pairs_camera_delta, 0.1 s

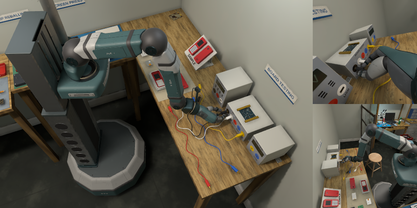R 317 44 1246, 77 -10 63, 46 77 -44, 7, tips 15 31 124, 15 62 125, 6 44 74. Base. Camera 1908, -2 -56 -83

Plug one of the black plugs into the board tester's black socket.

position x=-9 y=+3 z=+0 rotation rx=+0.7 ry=-1.9 rz=+1.9 grip=-1 thumb thumb_x=+0 thumb_y=+0 thumb_z=+0 index index_x=+0 index_y=-1 index_z=+0 middle middle_x=+0 middle_y=+0 middle_z=+0 | base forward=+0 left=+0 turn_left=+0.0
